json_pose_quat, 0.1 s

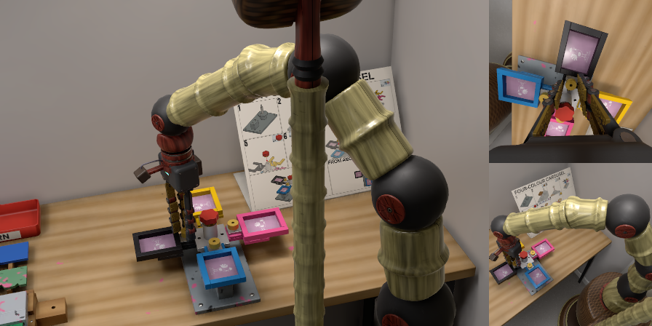R 443 378 106, -1 0 -100, 91 41 -1, 32. Camera -799 341 1059, 84 -7 -54, -11 -99 -5
{"arm": {"position": [0.443, 0.378, 0.106], "rotation": [0.003, -0.543, -0.840, 0.002], "gripper": 0.032}}

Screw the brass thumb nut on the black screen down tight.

{"arm": {"position": [0.444, 0.378, 0.107], "rotation": [0.002, -0.312, -0.950, 0.004], "gripper": 0.018}}
